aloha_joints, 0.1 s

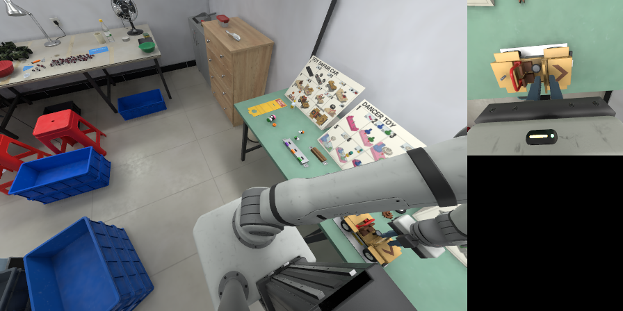R joints 121 32 113 0 34 -31, -193 -418 118, 0 -1 -100, -100 0 0, 17. Torso joints 537. Base. Camera -13 119 757, 51 -24 -83, -42 -91 0
[2.114, 0.564, 1.977, 0.003, 0.592, -0.547, 0.15, 0.537, 0.000, 0.000, 0.000]

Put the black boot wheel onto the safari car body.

[2.071, 0.579, 1.870, 0.003, 0.686, -0.613, 0.52, 0.537, 0.000, 0.000, 0.000]
